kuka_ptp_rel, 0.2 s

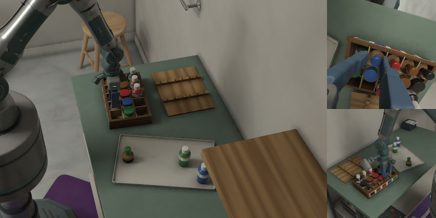R joints 2 41 119 2 20 18, 496 -15 77, 0 1 -100, 37 93 1, 34. Torso joints 277. Base. Camera -156 -1238 1432, 42 56 -72, 82 -57 4

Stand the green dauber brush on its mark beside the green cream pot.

PTP_REL {A1 1.07, A2 -2.66, A3 0.86, A4 -0.11, A5 1.82, A6 -0.94}
